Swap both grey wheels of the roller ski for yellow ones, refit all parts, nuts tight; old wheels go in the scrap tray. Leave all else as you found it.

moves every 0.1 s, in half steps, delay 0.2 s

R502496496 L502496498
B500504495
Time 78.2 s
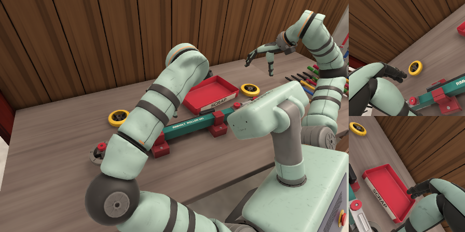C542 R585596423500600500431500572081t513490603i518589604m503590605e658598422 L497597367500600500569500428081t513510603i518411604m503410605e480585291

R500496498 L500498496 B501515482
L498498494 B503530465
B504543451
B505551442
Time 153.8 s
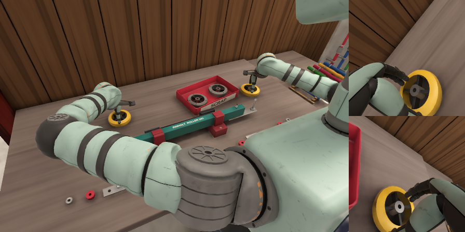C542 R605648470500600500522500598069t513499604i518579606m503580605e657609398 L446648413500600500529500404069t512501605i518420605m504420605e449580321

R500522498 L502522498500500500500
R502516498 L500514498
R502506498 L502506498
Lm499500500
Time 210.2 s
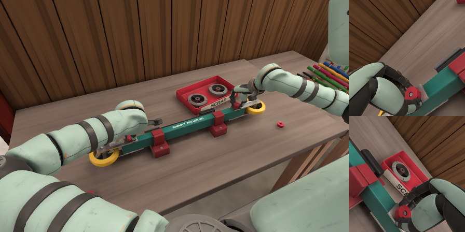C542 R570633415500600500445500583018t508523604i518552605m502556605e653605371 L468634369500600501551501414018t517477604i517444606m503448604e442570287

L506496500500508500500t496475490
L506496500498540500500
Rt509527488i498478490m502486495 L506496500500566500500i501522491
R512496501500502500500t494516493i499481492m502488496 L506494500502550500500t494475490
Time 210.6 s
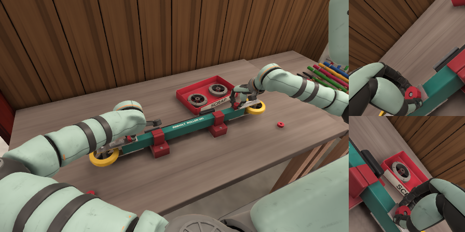C542 R569633415500600500445500583005t523535601i518550605m502555605e652605372 L468634369500600500539500408018t518476604i515444606m503448604e441570285

R514496499t492505499
Rt491483508i499504501m501499501 Lt491474489
Ri501504501m501498500
Rt489477508i501506501m501499500 Lt496481493i501517494m500503499
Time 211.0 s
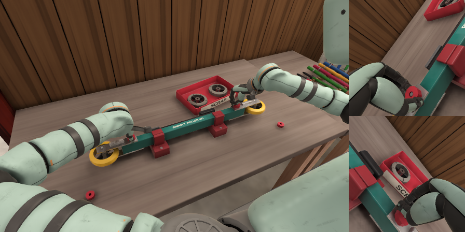C542 R569633415499600500445500584000t523545597i516549605m503554605e652605372 L467634369501600501518501402017t520477604i515444605m503449604e440569281

Rt487467507i501511500m500505499 Lt497493499i501506499m500501500
R514496495t484460506m500508499 Lt500501500i500499500m500499500
R514496495t482456505i500505499m500508499 L510492497t499501500m500498500
R516494495t480453504i500501500m500504500 L510490497t499501500i500498500m500497500
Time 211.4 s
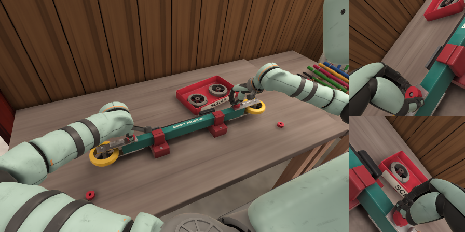C542 R569633416500600500446499584005t524541598i518560606m504558605e652605372 L467634369501600501518501402019t521478604i515444606m503449604e440569281

R518496495t479457500m500501500 L508488497t499502500i500498500m500497500
R506492500t495496499m500499500 L506486500t500504500i500497500m501497500
R498484500t505516501 L500484500498500500500t500503500m501499499
R498476498t508521502 L496478496m501499499
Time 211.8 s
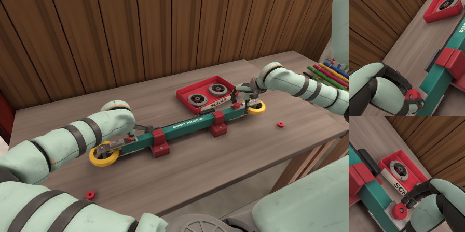C542 R572632415500600500446500584053t504496603i518561606m504561605e653604372 L469631369500600501518501402026t520480604i515441606m503443605e440569281

R514470495 L489472485500498500500t497501500i501500500m500498500
R534468494t503507500 L482470469500494500500t495500501i502500500m500497501
R565478490 L467478446500492500500t495500500
R591492486e576482459 L453490427500492500500t496500500
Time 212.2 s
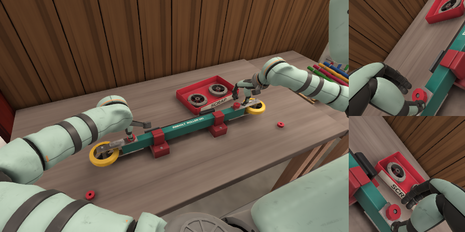C542 R574626415500600500446500584032t512516605i518561606m504561605e656600372 L466627366500600500520500402029t517482604i516439606m504441604e439565278

R601502486500498500500e583482445 L447500417500490500500i501500500
R603508487e580474439 L443508415500490500500t498500500
R603516487e574470433 L441516416500490500500
R599526488498498498500e564476432 L443526417498490500500
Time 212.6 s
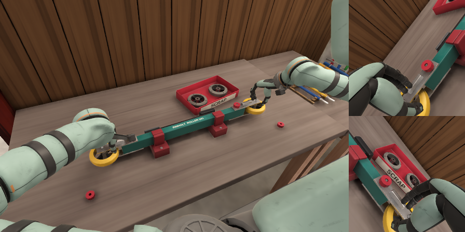C542 R596626412499600501445499583031t512518605i518561606m504561605e675595360 L455627349500600501526501404030t514482604i517439606m504440605e439560259

R593540488 L447540423498490500500
R585554489 L454554431500490500500
R566566492 L465564448500492500500
R544570495 L476570465498492500500
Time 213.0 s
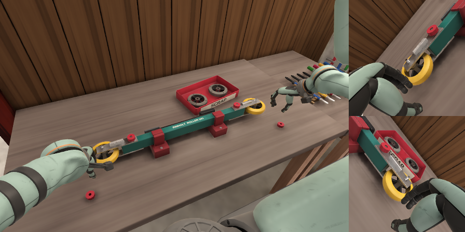C542 R616635410500600500444500583031t512518605i518561606m504561605e687592344 L443636332500600501534501406030t513482604i518439606m504440605e441557245

R524558496 L487558481498492502500
R510540497500498498500 L496538492500494502500
R502520498 L500518496500496500500
hold
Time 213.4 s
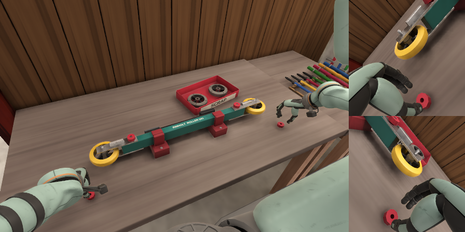C542 R622649409500600500443500582031t512518605i518561606m504561605e688598339 L439649328500600500539500408030t513482604i518439606m504440605e440562246

hold
hold
R500508500 L502508500
R500518500 L502520500
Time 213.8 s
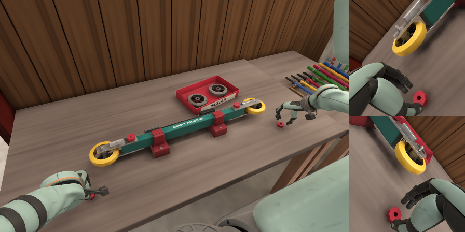C542 R622649409501600500443501582031t512518605i518561606m504561605e688599339 L439649327500600500539500408030t513482604i518439606m504440605e440562246

R500522500 L502522500
R502520500e494526492 L502520500
R502514498e494522494 L502514498
R500508498e498510496 L500508498
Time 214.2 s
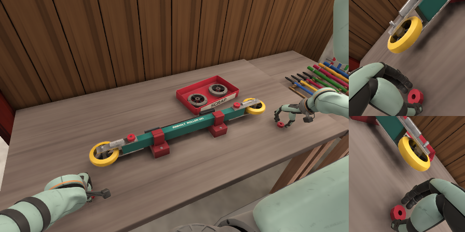C542 R622654410501600500443501582031t512518605i518561606m504561605e687603338 L440655328500600500539500408030t513482604i518439606m504440605e439566248

R500504498e498504500
hold
hold
hold
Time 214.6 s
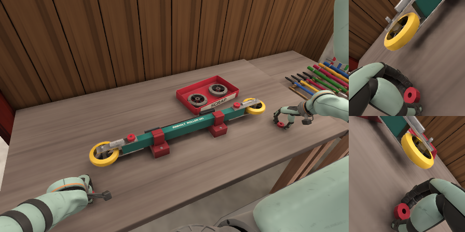C542 R622656409501600500443501582031t512518605i518561606m504561605e686604338 L439656328500600500539500408030t513482604i518439606m504440605e439567248

hold
Rt500502500i500496500m500498500 Lt500497500i500505499m500502500
Rt500505500i500494500m500496500 Lt500495500i500507499m500505500
Ri500494500 Li500506500
Rt500505500i500494500m500496501 Lt500498500i500502500m500505500
Rt500499500i500499500m500496501 Lt500499500m500502500
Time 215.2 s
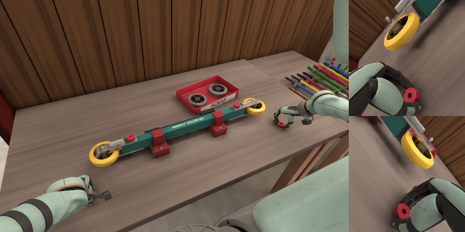C542 R622656409501600500443501582024t512521605i518557606m504558605e686604338 L439656328500600500539500408023t513479605i518444605m504444605e439567248

Rm500495500 Lt500492498i500505498m500501499
Rt501506498i500494498m500499499 Lt501484495i500509497m500503498
Rt501515496i499490497m500499498 Lt502480494i500512497m500505498
R502496498t501517496i499489497m500498499 Li499512496
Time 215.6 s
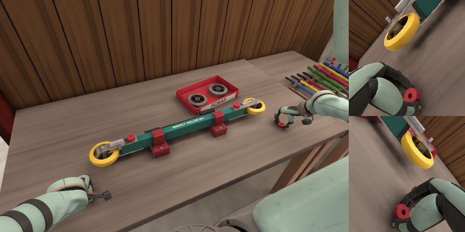C542 R622656409501600500443501582023t512519605i518555606m504554606e686604338 L439656328500600500539500408021t512478604i518444605m503445605e439567248

R502492498m500497499 L502494498i499513496m500506498
R500488498 L500488498
R500482498i500488496 L500480498
R500474498t502515496m500496498 L502474498
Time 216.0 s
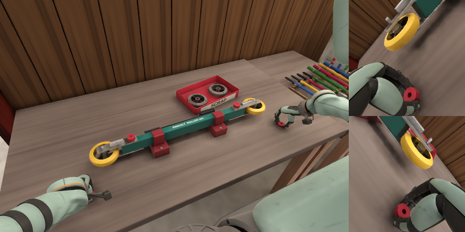C542 R622655409501600500443501582021t512522604i518555606m504555605e686603338 L439655328500600500539500408019t512477604i518444605m503445605e439566248

R500464498i499487496 L502464500500496500500
R498454500 L502454504500492500500
R488436507t503516495 L503438512500492500500
R475424514500498502500t503517495 L506426524500490500500
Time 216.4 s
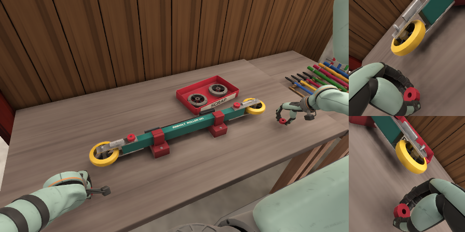C542 R622648410501600500443501582020t512522604i518555606m503555605e688598339 L440648328500600500542500409019t512477604i518444605m503446605e440562246

R459424523i500487496 L507426544500490500500
R446434529t502517495i500486496 L512434559500490500500e495492542
R432450536500498500500 L515450573500488500500e490504559
R426464541 L515464581500488500500
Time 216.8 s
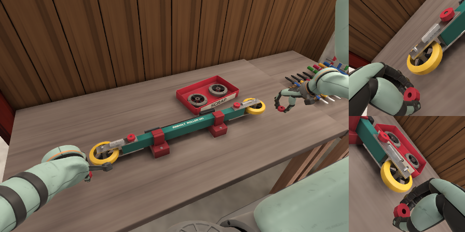C542 R613632414500600500443500582020t512522604i518555606m503555605e684591349 L441633337500600500549500413019t512477604i518444605m503446605e440559250

R428476537t502519494i499485495m500496499 L515476577500490500500
R438484530502498502500 L514484567502490500500
R453490523 L513490549502490502500
R471494514 L510494529502492502500
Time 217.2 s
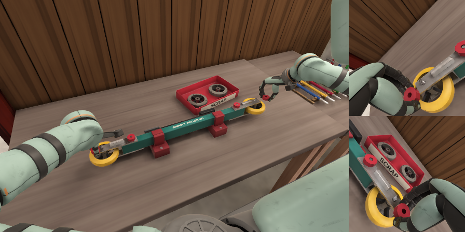C542 R598627423500600500442501581020t512523604i519555606m503555605e672595363 L444627355501600499556499417019t512477604i518444605m503446605e438562266

R486496505 L505496514
hold
hold
hold
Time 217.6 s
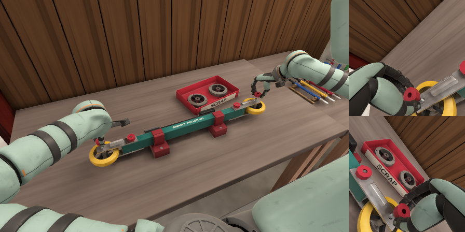C542 R594627425500600500441500581020t512523604i519555606m503555605e668596365 L445627359500600500559500419019t512477604i518444605m503446605e438564270

R500502498 L502504498
R500508500 L502510498
R500510498 L502510498
R500508498 L500506498
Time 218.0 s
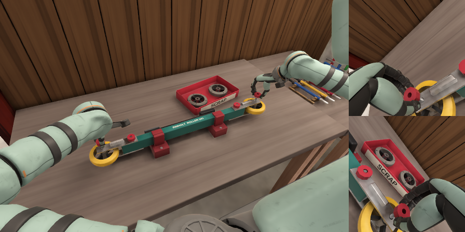C542 R594628426500600500441500581020t512523604i519555606m503555605e668597365 L446629359500600500559500419019t512477604i518444605m503446605e438565271

R502506498e494514498 L500506498
R502504498 L502506498
hold
R500500498 Lt504482495i499513496
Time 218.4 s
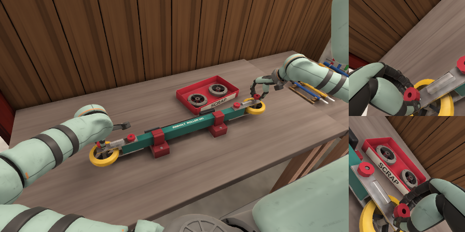C542 R594630426500600500441500581020t512523604i519555606m503555605e667599365 L446631359500600500559500419019t512477604i518444605m503446605e438565271

Rt504519494i498484494
hold
L500498498
R502500498 L500502498
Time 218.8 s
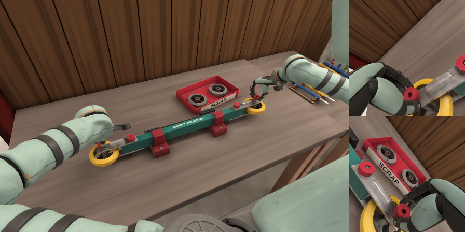C542 R593631426500600500441500581020t512522604i517555606m503554605e667599365 L446631359500600500559500419019t514477604i518444605m503446605e438566271

R502504498 L502504498
R502506498 L502504498
R502504498500506500500 L502504498500508500500t501482494m501504499
R502502498500544498500 L502502498500544500500
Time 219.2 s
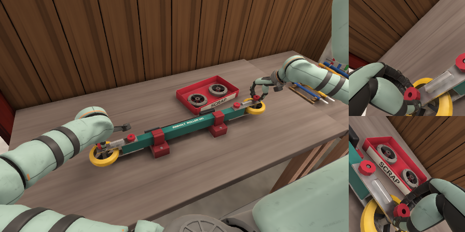C542 R594632426500600500441500581020t513522604i517555606m503554605e667600364 L445632359500600500559500419019t514477604i518444605m503446605e438566271

R502498496500582498500 L502500496498582498500
R500496496500594500500 L502500496498594498500
R500498498500592500500t502518494 L500498496502592500500
R502496498502572500500 L500498498504572500500
